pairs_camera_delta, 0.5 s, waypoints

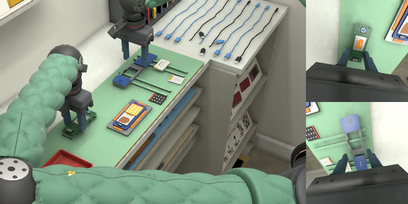R -56 -139 1442, 0 76 65, -86 -33 39, 57. L -216 59 1253, 0 76 66, 86 34 -39, 41. Camera 901, 0 -75 -66

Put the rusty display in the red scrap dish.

R: position x=+0 y=+0 z=+0 rotation rx=+0.0 ry=+0.0 rz=+0.0 | L: position x=-2 y=+8 z=+6 rotation rx=+0.0 ry=-0.2 rz=+0.3 grip=+11
